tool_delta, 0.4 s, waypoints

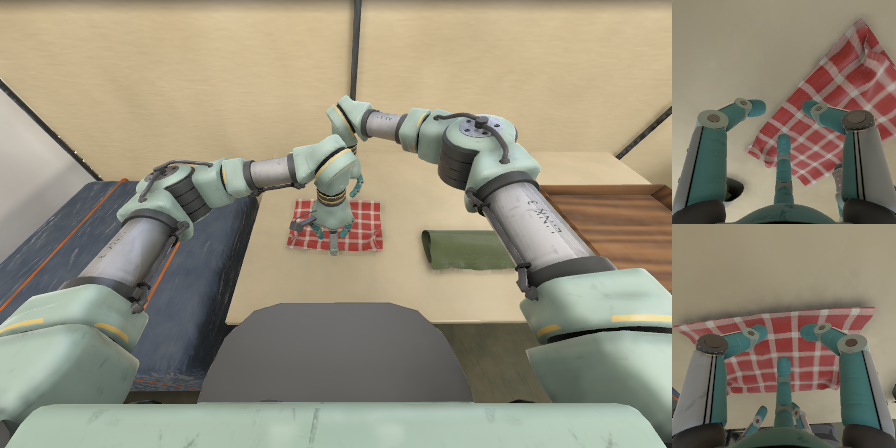R 23 475 508, 0 100 0, 79 0 -62, 44, tips 0 -30 147, 26 15 147, -25 15 146. L -9 475 343, 0 100 0, -91 0 42, 48, tips 0 32 147, 28 -16 146, -28 -16 147. Base. Head 0 50. Camera 529, 0 77 64, 100 0 0

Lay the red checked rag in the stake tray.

R514509484500500513499t500500501i499500500m500500500 L491488484500500487501t500500500i500500500m500500500 B500500500
